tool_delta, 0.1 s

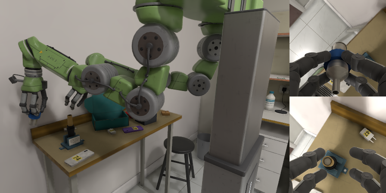R -359 274 882, -53 84 11, 21 0 98, 35, tips 18 -26 147, 18 25 147, -18 26 147, -18 -25 146. L -454 256 718, -13 99 5, -2 -6 100, 14, tips 21 12 144, 18 -18 146, -18 -18 146, -18 17 146. Base. Camera 492, 0 25 97, 100 -2 0

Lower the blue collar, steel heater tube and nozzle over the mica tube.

R473537475496501505499t500500500i500501500m500500500r500500499 L498504498500499505486t497471482i500546468m500544469r500456470 B500500500
